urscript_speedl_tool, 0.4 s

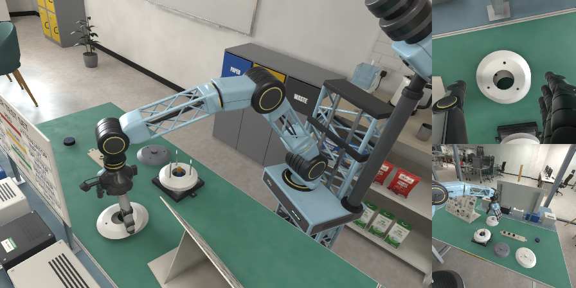R -228 750 665, 0 100 0, -59 0 81, 152, tips 0 -91 176, 30 91 178, 0 90 178, -30 90 178. Base. Camera 826, 7 57 82, 99 -12 0

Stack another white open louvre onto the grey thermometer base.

speedl(in_tool([0.002, 0.000, 0.013, 0.00, 0.00, 0.00]), a=5)
rq_move(0)
set_thumb([0.000, 0.000, 0.000])
set_index([0.000, 0.000, 0.000])
set_middle([0.000, 0.000, 0.000])
set_ring([0.000, 0.000, 0.000])
set_base([0.000, 0.000, 0.000])
